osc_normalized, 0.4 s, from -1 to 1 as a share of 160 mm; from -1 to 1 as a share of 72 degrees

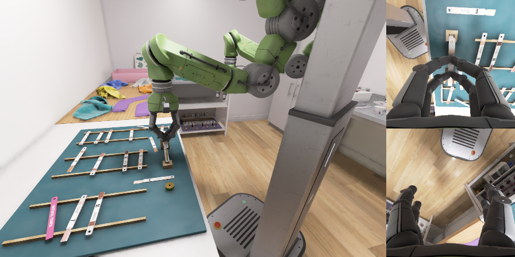R 332 -71 136, 0 0 -100, -28 96 0, 126, tips 18 -74 147, 18 74 147, -18 74 147, -18 -74 147. L 201 397 95, 0 0 -100, 45 89 0, 0, tips 19 6 145, 18 -7 146, -18 -7 146, -18 8 146. Base. Camera -244 660 370, 68 -59 -44, -65 -76 2

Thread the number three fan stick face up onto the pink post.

[0.000, 0.000, 0.000, 0.000, 0.000, 0.000, -1.00, 0.000, 0.000, 0.000, 0.000, 0.000, 0.000, 0.000, 0.000, 0.000, 0.000, 0.000, 0.000, -0.001, 0.004, -0.034, -0.001, 0.000, -0.007, 1.00, 0.000, 0.000, 0.000, 0.000, 0.000, 0.000, 0.000, 0.000, 0.000, 0.000, 0.000, 0.000, 0.000, 0.000, 0.000]
